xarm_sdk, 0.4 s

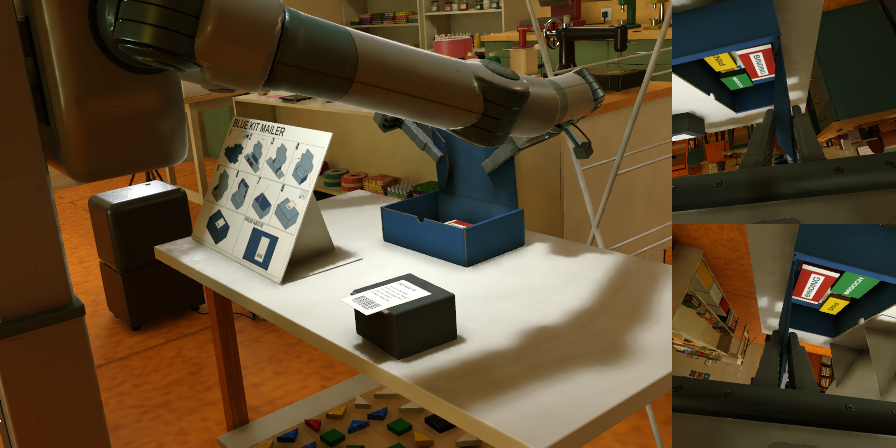R 782 -10 162, -1 81 -58, -99 -7 -8, 11. L 770 127 169, 9 -80 -59, 100 5 8, 25. Base. Camera -245 -1100 516, 49 82 -29, 84 -54 -10
right.set_servo_cartesian([782.2, -9.7, 162.1, -171.7, 54.0, -79.1])
right.set_gripper_position(72)
left.set_servo_cartesian([770.2, 126.8, 169.1, 172.4, 53.6, 86.8])
left.set_gripper_position(163)
base.move(0.0, 0.0, 0.0)

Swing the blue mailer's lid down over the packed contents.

right.set_servo_cartesian([775.0, -9.5, 161.3, -163.3, 54.3, -70.5])
right.set_gripper_position(0)
left.set_servo_cartesian([763.0, 193.0, 231.8, 172.3, 52.1, 86.8])
left.set_gripper_position(162)
base.move(0.0, 0.1, 0.0)
